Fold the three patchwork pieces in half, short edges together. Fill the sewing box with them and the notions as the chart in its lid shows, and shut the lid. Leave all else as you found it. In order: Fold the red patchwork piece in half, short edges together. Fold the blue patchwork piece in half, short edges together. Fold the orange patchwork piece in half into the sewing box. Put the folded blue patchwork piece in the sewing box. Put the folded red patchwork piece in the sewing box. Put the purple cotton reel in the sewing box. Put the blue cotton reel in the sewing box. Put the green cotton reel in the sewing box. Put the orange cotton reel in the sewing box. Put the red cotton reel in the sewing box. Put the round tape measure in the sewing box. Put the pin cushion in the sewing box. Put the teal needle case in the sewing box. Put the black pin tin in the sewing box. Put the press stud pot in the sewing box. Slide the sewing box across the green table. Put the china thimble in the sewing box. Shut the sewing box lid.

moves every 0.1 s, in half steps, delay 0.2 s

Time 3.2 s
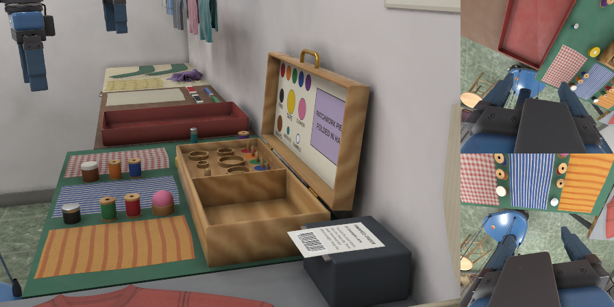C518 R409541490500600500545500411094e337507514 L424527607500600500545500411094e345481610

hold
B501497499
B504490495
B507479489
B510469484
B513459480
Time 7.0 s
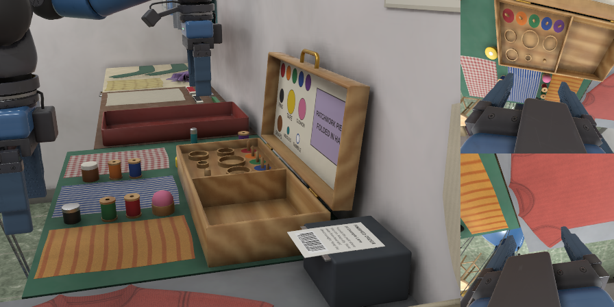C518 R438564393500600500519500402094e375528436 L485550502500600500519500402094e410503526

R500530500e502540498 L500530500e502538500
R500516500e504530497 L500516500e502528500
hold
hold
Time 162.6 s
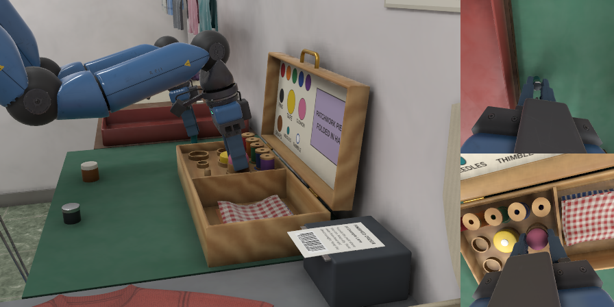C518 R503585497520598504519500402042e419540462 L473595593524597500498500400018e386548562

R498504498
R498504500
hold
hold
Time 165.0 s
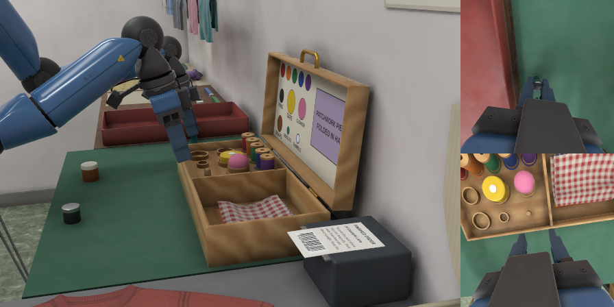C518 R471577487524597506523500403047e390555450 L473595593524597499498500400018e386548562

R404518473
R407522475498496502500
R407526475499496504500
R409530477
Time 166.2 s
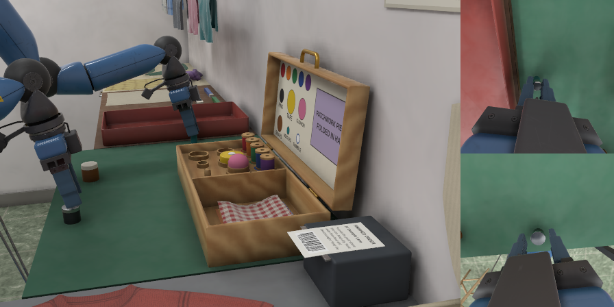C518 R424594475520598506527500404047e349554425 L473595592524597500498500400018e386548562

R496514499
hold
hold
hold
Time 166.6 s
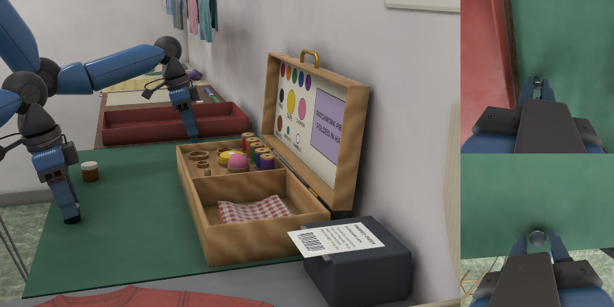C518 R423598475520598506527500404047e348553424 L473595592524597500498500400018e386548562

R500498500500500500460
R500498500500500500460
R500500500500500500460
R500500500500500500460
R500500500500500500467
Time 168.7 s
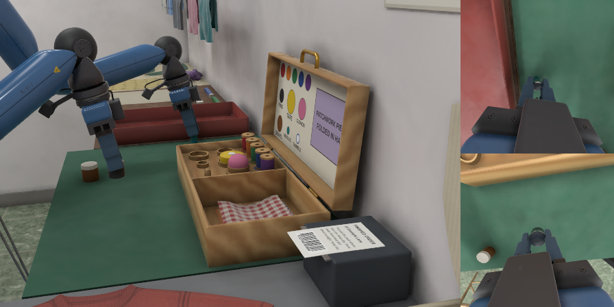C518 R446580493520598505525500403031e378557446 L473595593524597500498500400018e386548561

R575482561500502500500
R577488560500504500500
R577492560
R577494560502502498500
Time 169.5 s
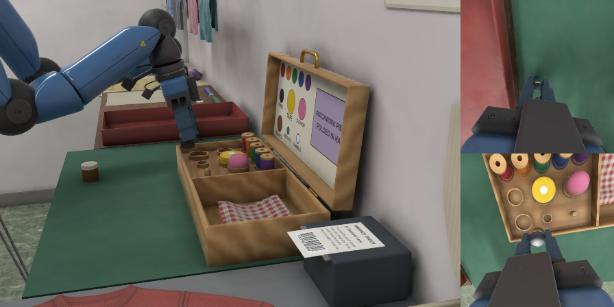C518 R480575520520598503520499402031e409543471 L473595592524597500498500400018e386548561

R555504536
R541510526
R530518519
R520526513
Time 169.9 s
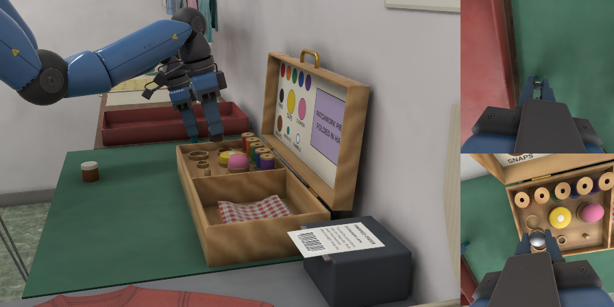C518 R493576529520598504519500402031e419533478 L473595593524597500498500400018e386548562

R511528506
R505516503
hold
R500500500
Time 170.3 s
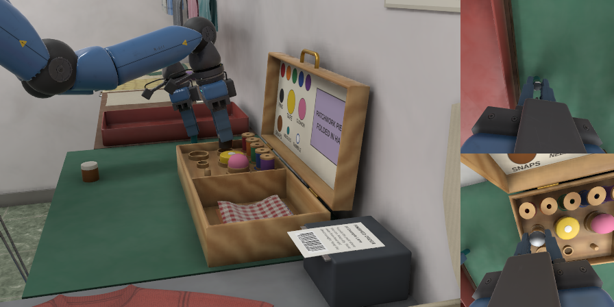C518 R496581531521598504519500402031e421530480 L473595593524597500498500400018e386548562

hold
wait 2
R498502498
hold
R498504500
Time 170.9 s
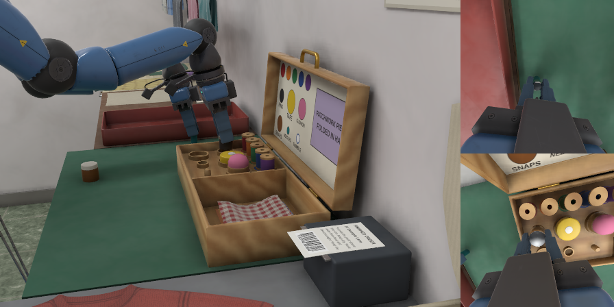C518 R496582531521598504519500402031e421531479 L473595593524597500498500400018e386548562

R500506500
R500508500
R500506500
R498506500
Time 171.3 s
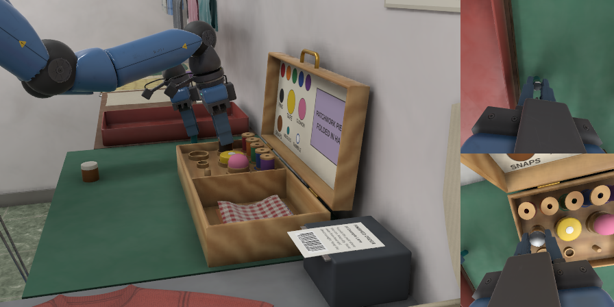C518 R496583531521598504519500402031e421531479 L473595593524597500498500400018e386548562

R498508500
R500508500
R500506500
R500504500
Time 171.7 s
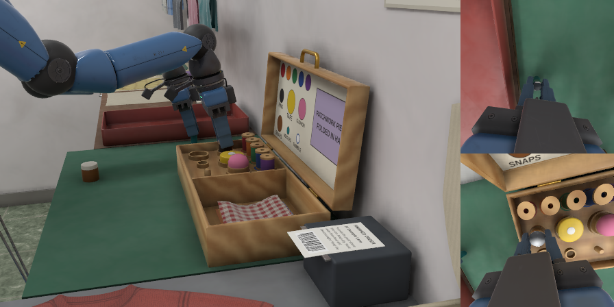C518 R496585531521598504519500402031e421531479 L473595593524597500498500400018e386548562

hold
hold
R500502498500500502510
R500502498498500502507
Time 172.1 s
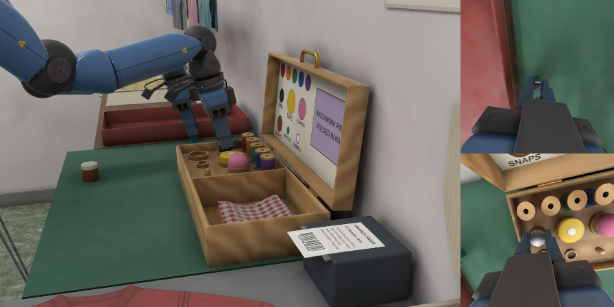C518 R496585531521598504519500402031e421531479 L473595592524597500498500400018e386548562

R500502498498500500500
hold
hold
hold
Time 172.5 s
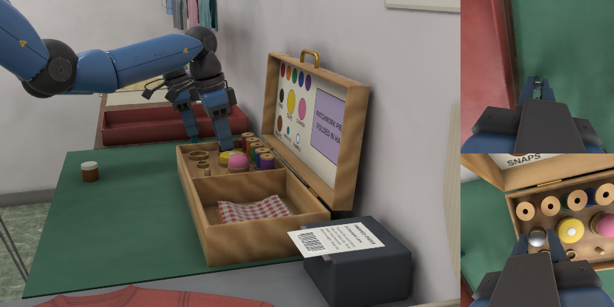C518 R496586530520598504519500402041e421531479 L473595593524597500498500400018e386548562

hold
hold
R496470501 L500484500
R493442497 L500468498
R488448488 L500456490
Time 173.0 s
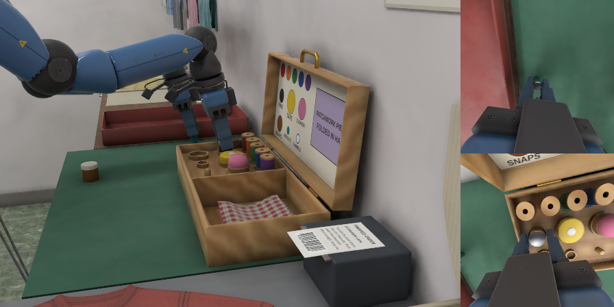C518 R496583531520598504519500402038e421531479 L473594593524597500498500400018e386548562

R486468474500500498500 L500450476
R486482450501498496500 L504448451
R488492425501498496500 L508452426
R488496413501498494500 L510458413
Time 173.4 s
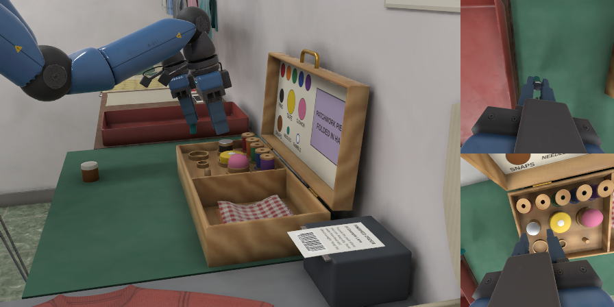C518 R493574525522597504520500402038e417535475 L474584587524597500498500400018e387548560

R489498409501498494497 L509464409
R489500407501498494500 L509470407
R489498407501498494500 L509476409
R488498405499498496500 L511484409
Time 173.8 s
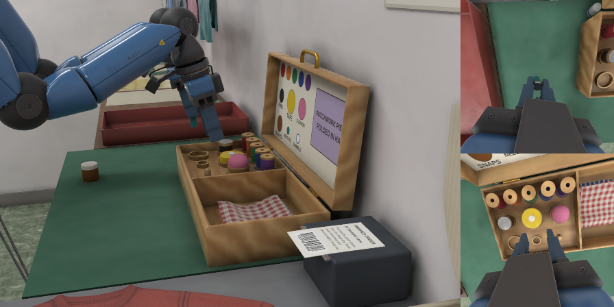C518 R490574505527596506521500402038e410545463 L476576567524597500498501400018e389548553

R488502403499496496500 L511492409
R488504405499496496500 L513496411
R488504405499498496496 L512496413
R488502405501498496500 L512496415
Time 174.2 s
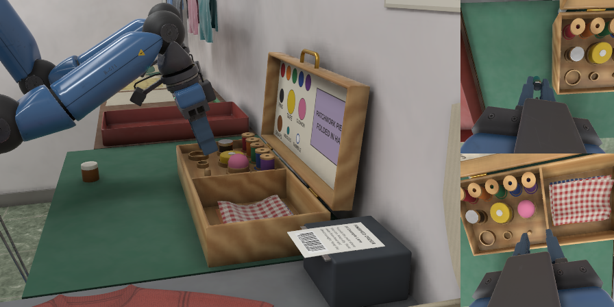C518 R488574484530595507524500403035e402551453 L479573547524597500498500400018e391548546

R488504405502496498500 L512498415
R488506405500496498500 L512498413
R489506407500498498500 L512498413
R489504425500498498500 L510500425
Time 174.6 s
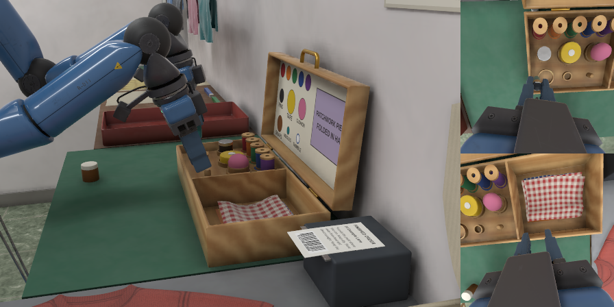C518 R485575462532594509527500404031e395554444 L481573528524597500498500400018e394546539

R489504445 L509502442
R490504465 L505512457
R494500477 L503520469
R495500485 L503524479
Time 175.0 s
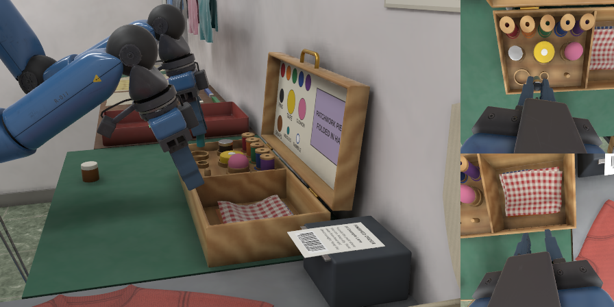C518 R483576449533594510528500404031e391555441 L483574514524597500498500400018e396544533

R496502490 L502524486
L501516492
R500500498
L500500502
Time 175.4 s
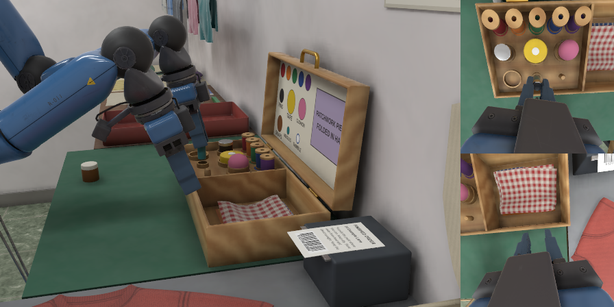C518 R482576447533594510528500404031e391555440 L484579511524597500498500400018e396544532

hold
hold
hold
hold
L500502500
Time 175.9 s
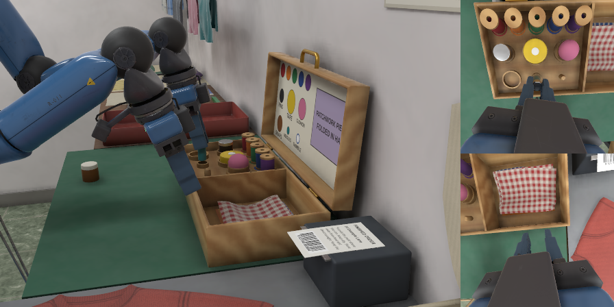C518 R482576447533594509528500404031e391555440 L484579511524597500498500400018e396544532

hold
L500504500
L500506500
L500508498
L500506500
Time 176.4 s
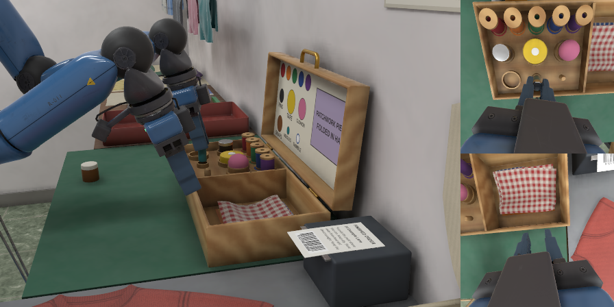C518 R482576447533594509528500404031e391555440 L484580511524597500498500400018e396544532

L500506500
L500506500
L498506500
L498506500
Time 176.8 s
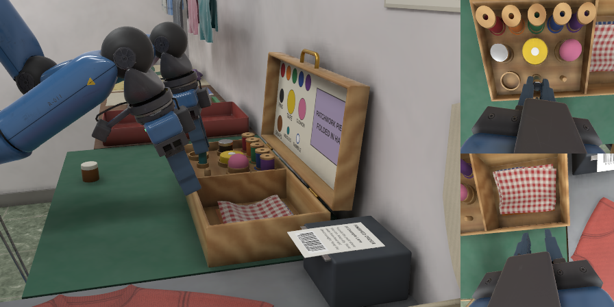C518 R482576447533594509528500404031e391555440 L484582511524597500498500400018e395544532

L500506500
hold
hold
hold
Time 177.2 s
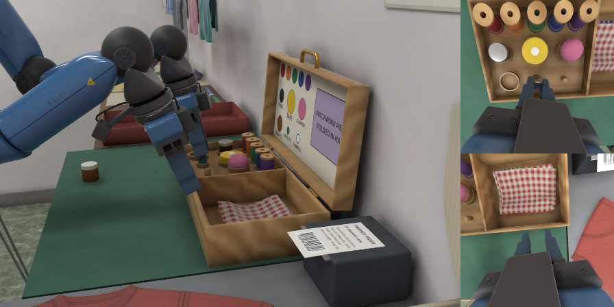C518 R482576447533594509528500404031e391555440 L484583511524597500498500400018e395544533

hold
L500502500
hold
hold
L500502500500500500511
hold
hold
R500498500
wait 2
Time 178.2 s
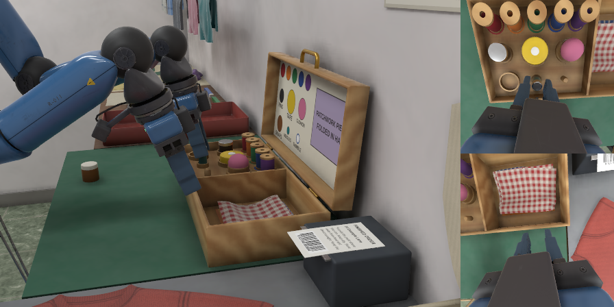C518 R482576447533594509528500404031e391555440 L484583511524597500498500400029e395544533

hold
hold
L492460499500498500504
L480426501500498500515
L449442511500494500500
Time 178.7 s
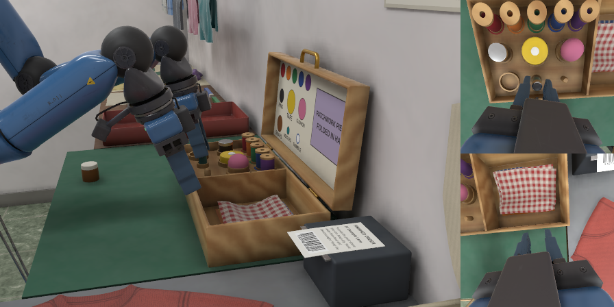C518 R482576447533594509528500404031e391555440 L483580511524597500498500400029e395544532

L418478522500490502515
L404496530501488504500
L402498533500488502504
L404500530500488502500
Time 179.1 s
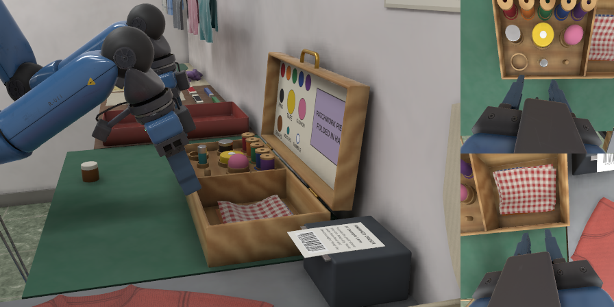C518 R482576447533594509528500404031e391555440 L468572515523597501505500400052e385549535

L403502528500490502500
L403508528500492502500
L403514528500492502504
L403520528500492502500
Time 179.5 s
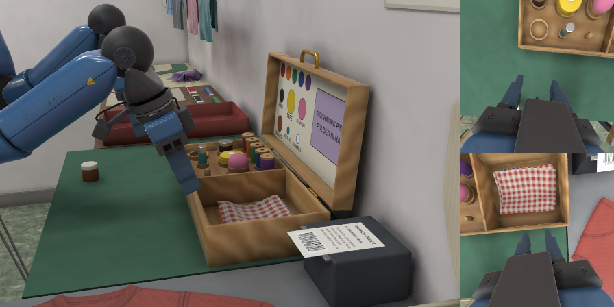C518 R482576447533594509528500404031e391555440 L447573521523597503512500401056e367556540

L405524528500494500500
L409530527500494500500
L415538524
L438546518500496502500
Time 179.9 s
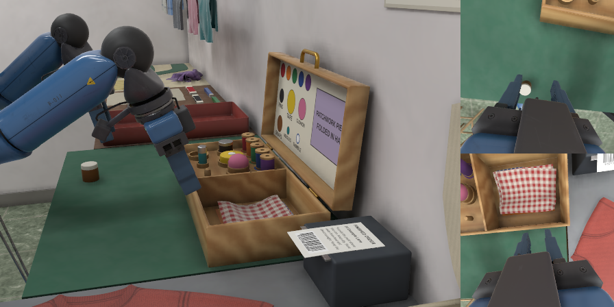C518 R482576447533594509528500404031e391555440 L426578527523597504517500401060e345557547

L467550510
L487550504
L498548502
L502550502
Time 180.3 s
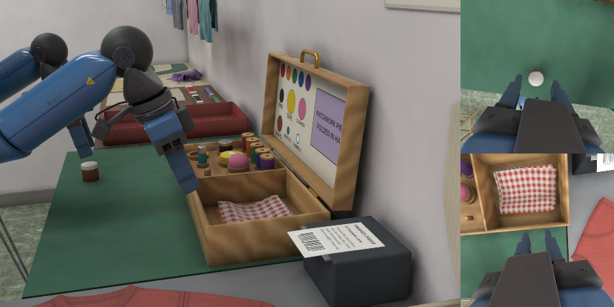C518 R482576447533594509528500404031e391555440 L417589530522597504519500402060e332556552

L502548502
L500530500
hold
hold
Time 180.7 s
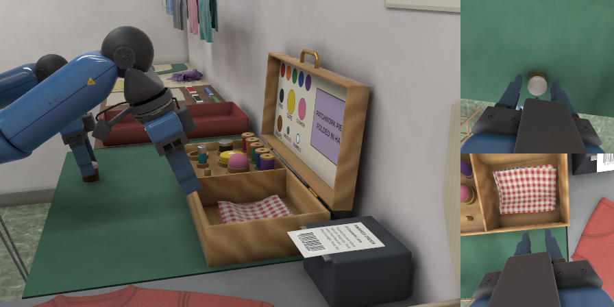C518 R482576447533594509528500404031e391555440 L418598530522598504519500402060e330555552

hold
hold
hold
L502498500
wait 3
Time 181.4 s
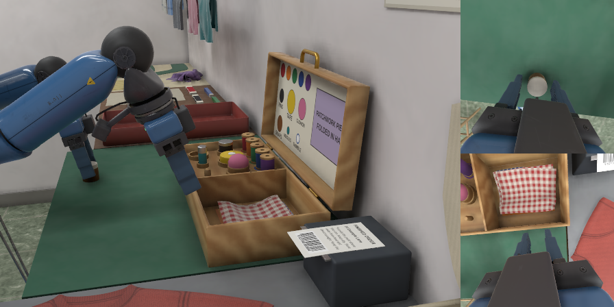C518 R482576447533594509528500404031e391555440 L418598530522597504519500402060e330555552

L500498500500500500460
L500498500500500500460
L500500500500500500460
hold
L498500500500500500460
L498500500500500500461
L500500500
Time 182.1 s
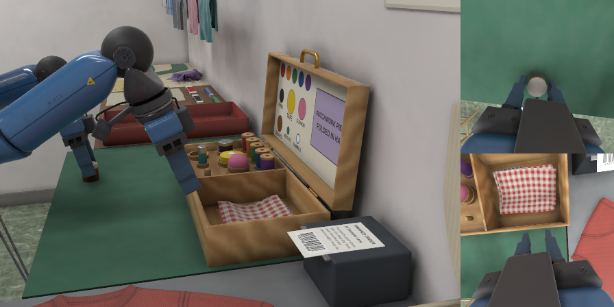C518 R482576447533594509528500404031e391555440 L418598530522598504519500402037e330555552

hold
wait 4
L502474500
L504448501
L512440500
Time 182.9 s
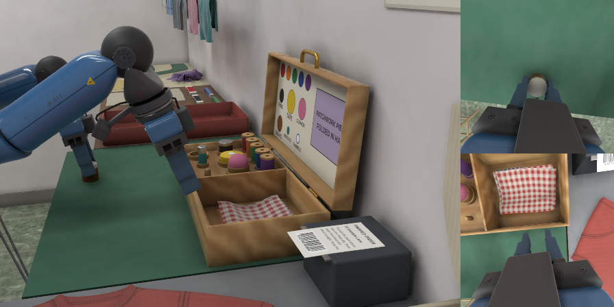C518 R482576447533594509528500404031e391555440 L418598530522598504519500402036e331555552

L526442498
L550448496
L574454492
L585462490
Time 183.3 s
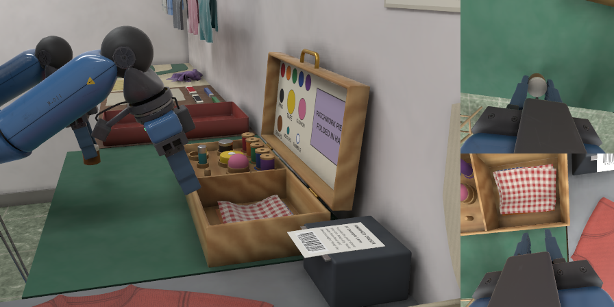C518 R482576447533594509528500404031e391555440 L422585530522597504519500402036e341557548

L589468489
L591476489
L592480491
L592488493
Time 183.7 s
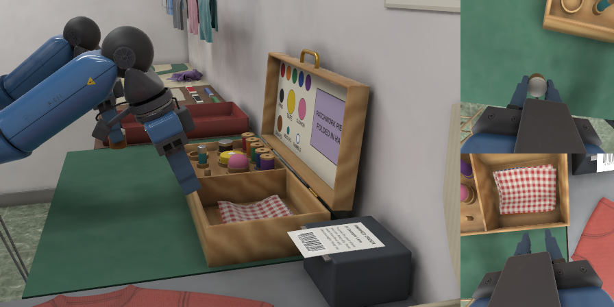C518 R482576447533594509527500404031e391555440 L441577527521598504519500402036e363556542

L594494494
L595498496
L593500499
L587502498
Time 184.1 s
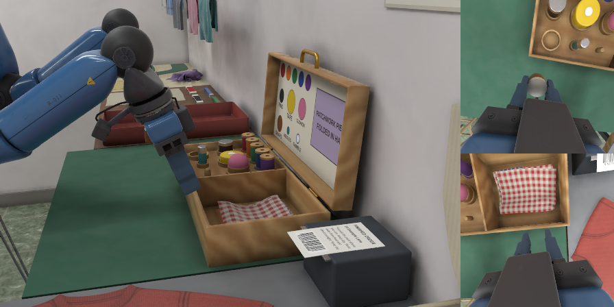C518 R482576447533594509527500404031e391555440 L462575526521598504519500402036e381551539

L575504500
L545510501
L516518499
L502528500
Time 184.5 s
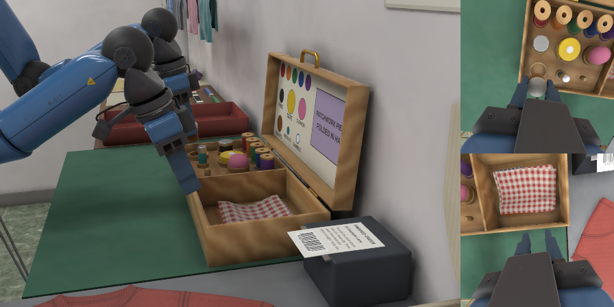C518 R482576447533594509527500404031e391555440 L480576526521598504519500402036e394546537

L498532500
L498520500
R500500500 L500506500
hold
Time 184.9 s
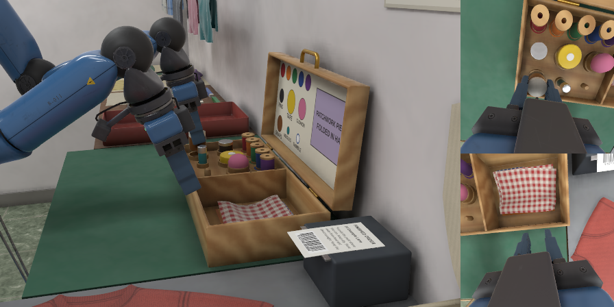C518 R482576447533594509528500404031e391555440 L481582526522598504519500402036e392546538

hold
L500500500
hold
L502502502
L502504502
L500506500
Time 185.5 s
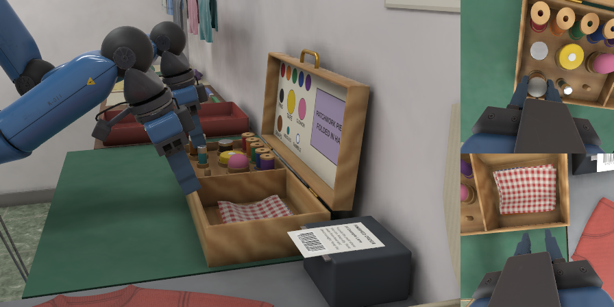C518 R482576447533594509528500404031e391555440 L481582526522598504519500402036e393546538

L498506500
L498506500
L500506500
L500506500
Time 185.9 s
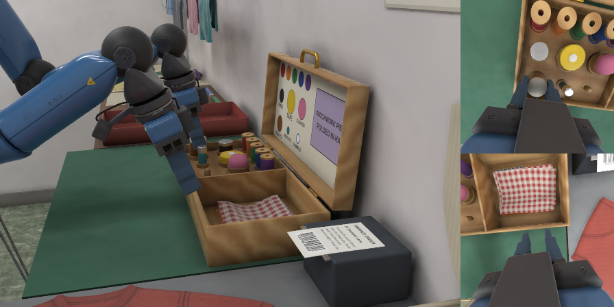C518 R482576447533594509528500404031e391555440 L481584526522598504519500402036e392546538

L500506500
L500506500
L500506500
hold
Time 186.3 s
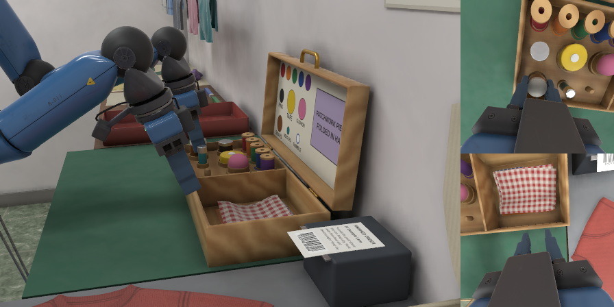C518 R482576447533594509528500404031e391555440 L481585526522598504519500402036e392547538

hold
L498502500500500500511
hold
hold
hold
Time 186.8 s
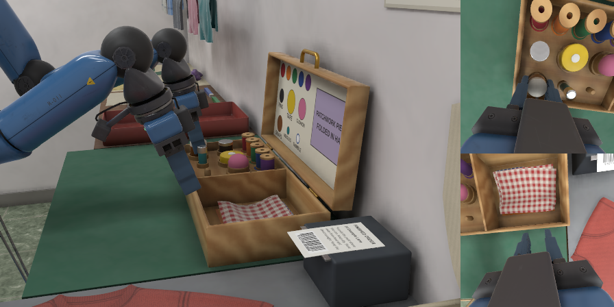C518 R482576447533594509528500404031e391555440 L481586526522597504519500402036e392547538

hold
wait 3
R503498508500500500497 L498472498
R507496517498502502500 L496446499
R509496531499502504500 L499450506502502498500
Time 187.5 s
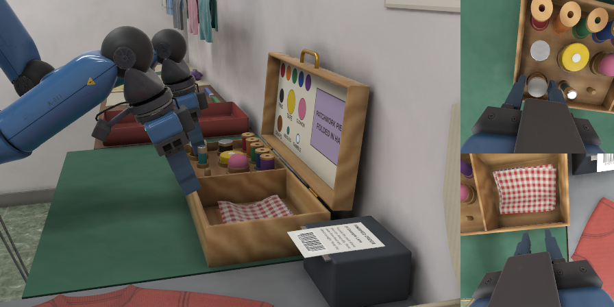C518 R482576447533594509527500404031e391555440 L481585526522598504519500402047e392547538

R514498548499502504495 L503468520501506496496
R517502568497504507500 L510482547501512492500
R518502584497504509500 L516490574502518486493
R516502586498504511500 L523494587501522482500
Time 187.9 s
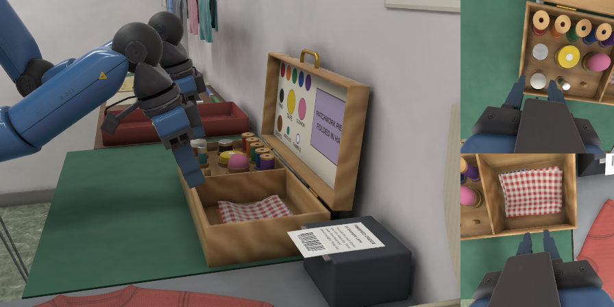C518 R485576455530595508526500403026e396553444 L481576529525597504515500401047e392547540

R515502579499504508497 L526498585501526482497
R511506563499504506500 L537502575501526480500
R508510547499504504500 L547510563499526480497
R507514539501504504500 L556518556499526480500
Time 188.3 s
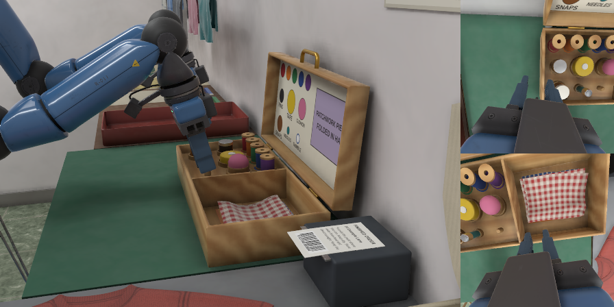C518 R489577473524597505522500403023e404550450 L487575547538593499497500400037e390548547

R506518534 L561526551499526480500
R504520524500502502500 L565532540497526480500
R500522514 L566534530495524481500
R501524506 L560532518495522483500
